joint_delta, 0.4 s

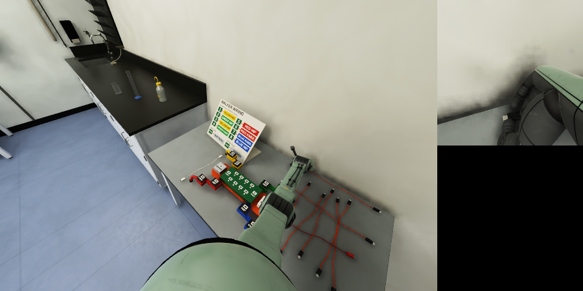R joints 40 46 41 -10 -43 59, 726 -524 -2, 49 7 -87, 11 -99 -2, 10, tips 22 36 129, 23 78 130, 8 53 89, -13 48 83. Torso joints 587. Base. Head 0 44. Camera 112 0 772, 72 0 -69, 0 -100 0

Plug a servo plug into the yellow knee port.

R501501499503500498490t501508497i501492497m500500496r500500494 B500500500
